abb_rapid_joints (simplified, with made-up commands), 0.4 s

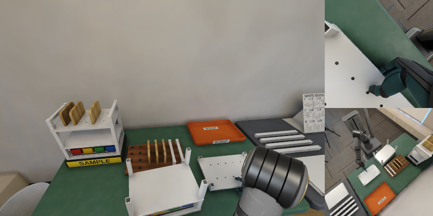R joints 36 22 -17 124 45 30 91, 361 -275 767, 83 -1 -56, -56 1 -83, 16, tips 13 24 105, 18 54 106, 4 51 106. Torso joints 443. Base. Camera 29 147 1439, 85 -10 -52, -12 -99 0
MoveAbsJ [35.9,22.2,-17.1,123.7,45.2,30.4,90.6], v10, fine, tool0;
g_MoveTo 15.8;
Set_thumb [12.7,24.1,104.9];
Set_index [17.7,54.2,105.9];
Set_middle [3.6,50.8,105.8];
Set_torso [442.9];
Set_base [0.0,0.0,0.0];

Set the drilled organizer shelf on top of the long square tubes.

MoveAbsJ [35.3,22.4,-17.5,123.3,44.4,30.6,91.7], v10, fine, tool0;
g_MoveTo 0.0;
Set_thumb [15.7,54.0,92.4];
Set_index [16.6,35.1,98.0];
Set_middle [3.6,41.5,101.2];
